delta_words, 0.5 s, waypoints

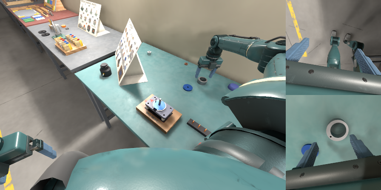R 377 462 577, 1 100 -3, 100 -1 -2, 76. L -318 373 71, 0 100 -1, 87 0 50, 110. Base. Head -30 48. Camera 526, 0 74 67, 100 0 0

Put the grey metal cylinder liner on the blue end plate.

R right 11 down 14 away 11 tipaway 1 L right 0 B500500500
